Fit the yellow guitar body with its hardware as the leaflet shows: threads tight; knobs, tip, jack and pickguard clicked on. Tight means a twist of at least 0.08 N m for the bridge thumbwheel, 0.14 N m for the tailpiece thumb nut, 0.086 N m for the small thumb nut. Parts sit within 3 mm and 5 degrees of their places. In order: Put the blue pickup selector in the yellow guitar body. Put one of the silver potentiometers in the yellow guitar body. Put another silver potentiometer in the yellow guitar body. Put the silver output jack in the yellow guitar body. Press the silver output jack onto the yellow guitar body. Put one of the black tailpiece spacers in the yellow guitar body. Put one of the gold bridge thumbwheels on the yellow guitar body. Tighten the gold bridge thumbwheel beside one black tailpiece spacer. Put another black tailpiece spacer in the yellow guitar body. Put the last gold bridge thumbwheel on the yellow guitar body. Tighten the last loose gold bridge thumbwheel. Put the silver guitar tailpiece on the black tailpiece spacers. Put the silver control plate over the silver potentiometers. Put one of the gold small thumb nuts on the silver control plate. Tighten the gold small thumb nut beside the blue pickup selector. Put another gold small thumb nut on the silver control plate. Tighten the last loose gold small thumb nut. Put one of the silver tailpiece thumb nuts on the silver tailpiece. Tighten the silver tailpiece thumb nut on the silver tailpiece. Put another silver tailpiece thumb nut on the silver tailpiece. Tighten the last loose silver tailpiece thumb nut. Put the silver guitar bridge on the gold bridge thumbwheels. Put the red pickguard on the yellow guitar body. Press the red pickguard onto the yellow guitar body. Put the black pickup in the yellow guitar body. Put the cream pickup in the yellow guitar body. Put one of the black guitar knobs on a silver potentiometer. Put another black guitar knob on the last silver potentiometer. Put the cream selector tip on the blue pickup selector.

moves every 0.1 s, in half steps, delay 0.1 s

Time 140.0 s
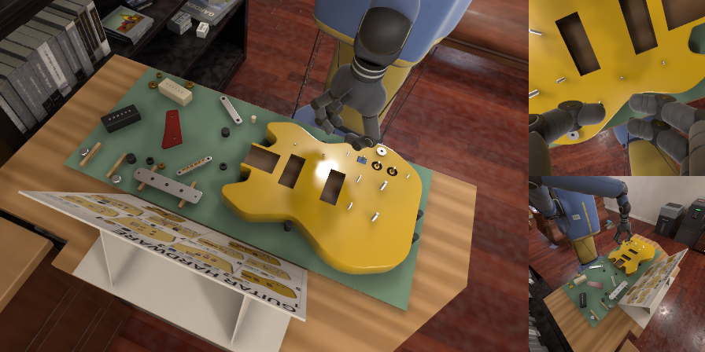C558 R548649370500600501437499577024t500476659i515522661m485522660e477533448

R381494488499556504500
R379496487499556504500
R378496485499556502500
R382496486499556502500e465510528
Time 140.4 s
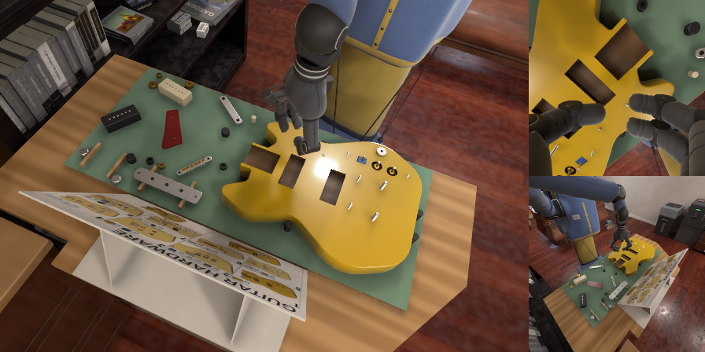C558 R522649368499600501473499596024t500476659i515522661m485522660e467533457

R384500487499556502500e482492528
R391516489499554504500e481506519
R406540490499552504500e468536506
R443572495499542504500e467558491
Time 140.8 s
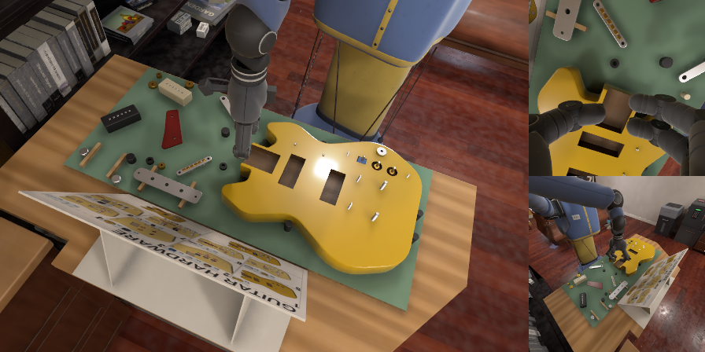C558 R497650365499600501514499599024t500476659i515522661m485522660e461534464

R477592500499528502500e473564480
R499580502499514502500
R504548501
R506522502
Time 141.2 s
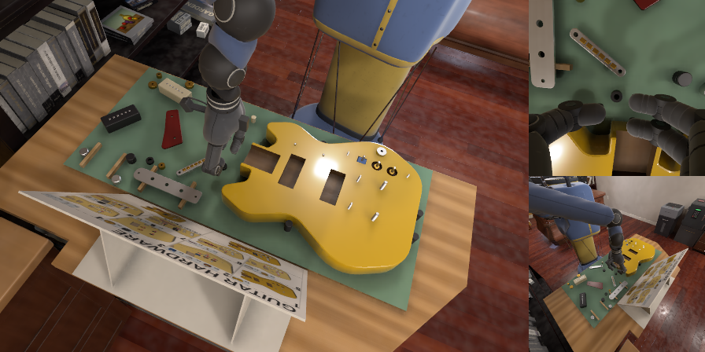C558 R489667364499600502536499593024t500476659i515522661m485522660e455545461

hold
hold
hold
hold
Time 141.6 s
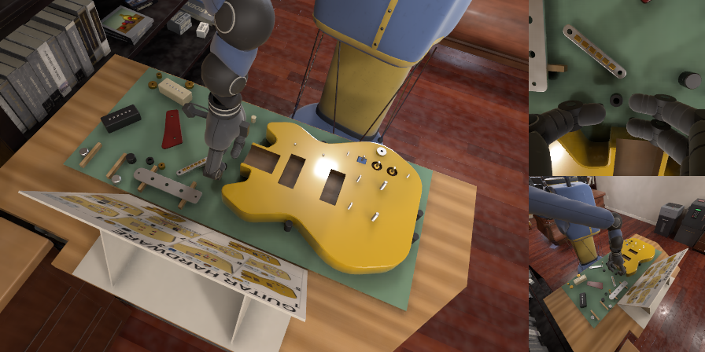C558 R489670364498600501536500593024t500476659i515522661m485522660e455547461

hold
hold
hold
R504498499
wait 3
R504510501i500499499
R506522502499500497500t500503499i500497499m500498500
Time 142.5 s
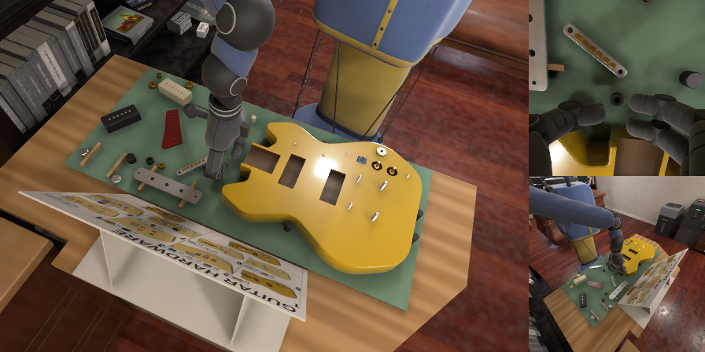C558 R489670364498600501536500593024t500476659i515522661m485522660e455547460

R506528502t500501499i500499499m500499500
R502522501t500503499i500497499m500498499
R503512499498498499500t500499500i500500501m500501500
Rt500501500i500499500m500499500
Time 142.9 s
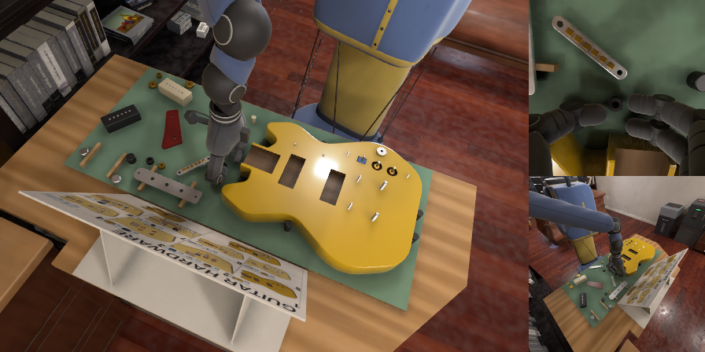C558 R489675364500600501536500593021t500478658i515520659m485521660e453551460

R504498501500500500500t500503499i500497499m500497499
Rt500500501i500501500m500499501
Rt500503501i500497501m500497501
Rt500504501i500496501m500496501
